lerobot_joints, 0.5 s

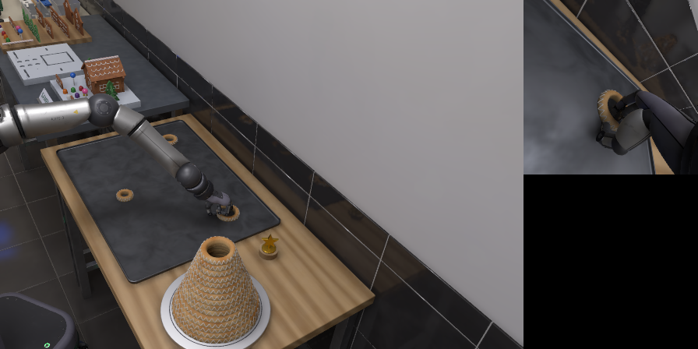R joints 98 38 -43 62 -82 22 114, 395 -653 3, 0 -1 -100, 56 -83 0, 5, tips 15 26 90, 15 50 92, 6 37 58, -9 34 52. Torso joints 773. Base. Camera -652 -1095 1022, 77 23 -60, 35 -93 9
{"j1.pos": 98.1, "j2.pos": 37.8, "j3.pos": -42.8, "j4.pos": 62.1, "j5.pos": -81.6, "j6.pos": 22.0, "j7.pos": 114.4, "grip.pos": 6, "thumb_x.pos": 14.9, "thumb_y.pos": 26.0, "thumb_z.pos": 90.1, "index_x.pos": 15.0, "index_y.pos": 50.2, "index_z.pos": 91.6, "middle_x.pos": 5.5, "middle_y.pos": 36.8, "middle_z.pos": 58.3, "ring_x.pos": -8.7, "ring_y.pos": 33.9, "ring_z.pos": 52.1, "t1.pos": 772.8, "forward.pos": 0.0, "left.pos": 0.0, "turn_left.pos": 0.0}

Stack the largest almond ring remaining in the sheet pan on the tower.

{"j1.pos": 113.9, "j2.pos": 35.6, "j3.pos": -54.7, "j4.pos": 72.9, "j5.pos": -87.8, "j6.pos": 27.3, "j7.pos": 114.4, "grip.pos": 0, "thumb_x.pos": 14.9, "thumb_y.pos": 34.0, "thumb_z.pos": 87.1, "index_x.pos": 16.0, "index_y.pos": 42.2, "index_z.pos": 87.6, "middle_x.pos": 5.5, "middle_y.pos": 36.9, "middle_z.pos": 53.8, "ring_x.pos": -8.7, "ring_y.pos": 34.9, "ring_z.pos": 48.1, "t1.pos": 772.4, "forward.pos": -0.1, "left.pos": -0.1, "turn_left.pos": 0.0}
